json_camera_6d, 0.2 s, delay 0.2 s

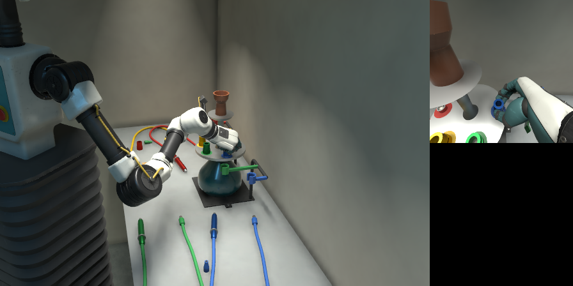R 44 16 1539, 1 51 86, 100 3 -3, 18, tips 14 31 124, 24 63 125, 7 63 125, -10 40 57, -21 40 52. Base. Camera 922, 1 -90 -44
{"arm": {"position": [0.044, 0.016, 1.539], "rotation": [0.036, -0.862, 0.506, 0.999, 0.026, -0.026], "gripper": 0.018, "thumb": [0.014, 0.031, 0.124], "index": [0.024, 0.063, 0.125], "middle": [0.007, 0.063, 0.125], "ring": [-0.010, 0.040, 0.057], "little": [-0.021, 0.040, 0.052]}, "base": [0.000, 0.000, 0.000]}

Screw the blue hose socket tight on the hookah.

{"arm": {"position": [0.042, 0.016, 1.540], "rotation": [0.538, -0.767, 0.348, 0.774, 0.286, -0.564], "gripper": 0.003, "thumb": [0.017, 0.049, 0.118], "index": [0.022, 0.053, 0.123], "middle": [0.006, 0.051, 0.121], "ring": [-0.010, 0.041, 0.057], "little": [-0.021, 0.041, 0.051]}, "base": [0.000, 0.000, 0.000]}
